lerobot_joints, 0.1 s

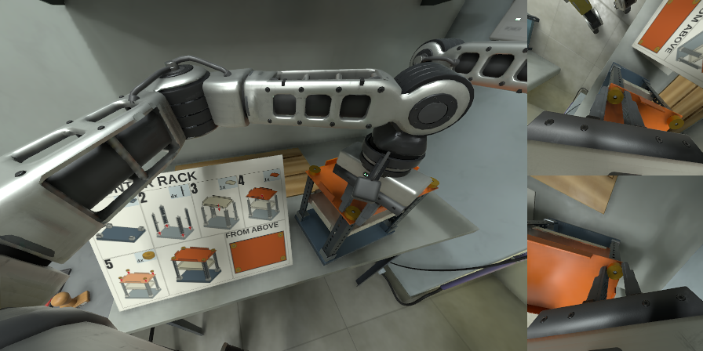R joints 107 24 -116 57 -67 84 143, 581 -208 227, 0 0 -100, 91 -41 0, 25. L joints 94 -3 -84 90 94 -95 -128, 347 -102 227, 0 0 -100, 66 75 0, 26. Torso joints 471. Base. Camera 120 19 508, 70 17 -69, 23 -97 0
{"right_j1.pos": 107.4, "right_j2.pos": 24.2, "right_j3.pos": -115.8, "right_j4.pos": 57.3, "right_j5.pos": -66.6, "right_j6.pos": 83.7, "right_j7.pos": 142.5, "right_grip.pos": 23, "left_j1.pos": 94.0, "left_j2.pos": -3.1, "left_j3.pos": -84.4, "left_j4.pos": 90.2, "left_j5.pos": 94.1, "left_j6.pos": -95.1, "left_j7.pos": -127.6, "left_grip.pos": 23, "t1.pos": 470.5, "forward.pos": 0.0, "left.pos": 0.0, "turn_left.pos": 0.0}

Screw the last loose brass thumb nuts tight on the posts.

{"right_j1.pos": 107.4, "right_j2.pos": 24.2, "right_j3.pos": -115.8, "right_j4.pos": 57.3, "right_j5.pos": -66.6, "right_j6.pos": 83.7, "right_j7.pos": 142.0, "right_grip.pos": 38, "left_j1.pos": 94.0, "left_j2.pos": -3.1, "left_j3.pos": -84.4, "left_j4.pos": 90.2, "left_j5.pos": 94.1, "left_j6.pos": -95.1, "left_j7.pos": -127.6, "left_grip.pos": 38, "t1.pos": 470.6, "forward.pos": 0.0, "left.pos": 0.0, "turn_left.pos": 0.0}
